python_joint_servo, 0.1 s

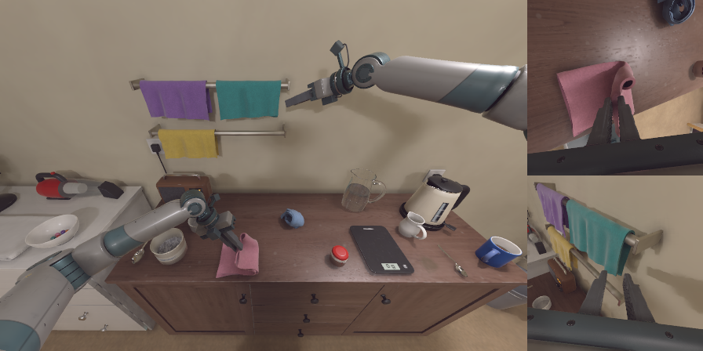R joints 116 39 -102 87 104 -31 6, 819 -105 653, 66 62 -43, 68 -73 0, 30. L joints 50 40 -59 112 76 -79 61, 537 98 189, -1 -45 -89, 0 -89 45, 11. Torso joints 752. Base. Head 0 35. Camera 144 0 802, 82 0 -58, 0 -100 0
right.servo_j([2.025, 0.681, -1.787, 1.511, 1.814, -0.542, 0.106])
right.gripper.move(0.030)
left.servo_j([0.866, 0.690, -1.032, 1.951, 1.320, -1.380, 1.061])
left.gripper.move(0.011)
torso.move(0.752)
base.move(0.000, 0.000, 0.000)
head.move(0.000, 0.610)

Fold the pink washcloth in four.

left.servo_j([0.859, 0.699, -1.027, 1.949, 1.328, -1.371, 1.048])
left.gripper.move(0.008)
head.move(-0.002, 0.610)
